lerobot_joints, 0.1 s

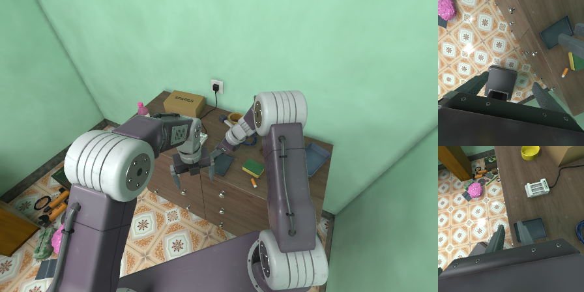R joints 13 44 100 58 31 -108, 544 -180 176, 37 37 -85, 71 -71 0, 32. L joints -36 38 90 0 52 36, 403 -59 222, 0 0 -100, 0 -100 0, 110. Torso joints 738. Camera 17 -25 847, 62 -20 -76, -31 -95 0
{"right_j1.pos": 12.8, "right_j2.pos": 44.3, "right_j3.pos": 100.1, "right_j4.pos": 58.2, "right_j5.pos": 31.1, "right_j6.pos": -107.7, "right_grip.pos": 29, "left_j1.pos": -35.7, "left_j2.pos": 37.7, "left_j3.pos": 89.9, "left_j4.pos": 0.0, "left_j5.pos": 52.5, "left_j6.pos": 35.8, "left_grip.pos": 100, "t1.pos": 737.8}

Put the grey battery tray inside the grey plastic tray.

{"right_j1.pos": 12.8, "right_j2.pos": 44.0, "right_j3.pos": 99.9, "right_j4.pos": 57.5, "right_j5.pos": 31.4, "right_j6.pos": -107.0, "right_grip.pos": 29, "left_j1.pos": -35.7, "left_j2.pos": 37.5, "left_j3.pos": 89.5, "left_j4.pos": 0.0, "left_j5.pos": 53.0, "left_j6.pos": 35.7, "left_grip.pos": 100, "t1.pos": 723.2}
